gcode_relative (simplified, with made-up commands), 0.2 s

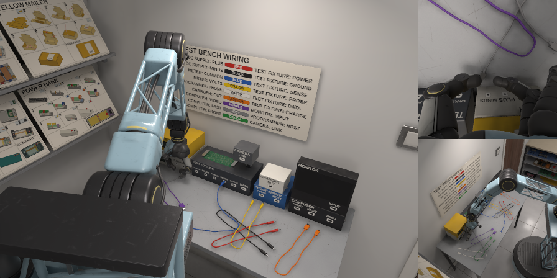R 802 82 48, 3 5 -100, 40 91 5, 22, tips 0 -24 158, 30 125 157, 0 22 160, -30 125 157. Base. Camera -403 -237 975, 85 12 -52, 15 -99 2

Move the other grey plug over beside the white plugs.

G91 G1 X-2.4 Y0.7 Z-27.1 A0.0 B0.0 C0.0 S21.8
